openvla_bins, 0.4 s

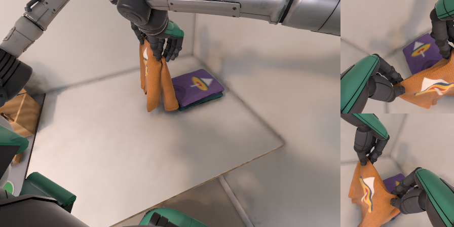R -32 -178 444, -12 46 88, 51 -73 45, 2, tips 15 39 125, 21 55 127, 4 56 126, -12 48 122, -28 50 109. L -89 -264 520, 2 66 75, -87 38 -30, 3, tips 15 -34 125, 21 -53 126, 4 -52 126, -12 -47 122, -28 -49 109. Base. Head 24 43. Camera 482, -5 -64 -77

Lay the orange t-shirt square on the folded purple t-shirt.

128 128 128 128 128 128 0 128 128 128 128 128 128 128 128 128 128 128 128 128 128 128 128 128 128 128 128 128 0 128 128 128 128 128 128 128 128 128 128 128 128 128 128 128 152 105 128 128 128
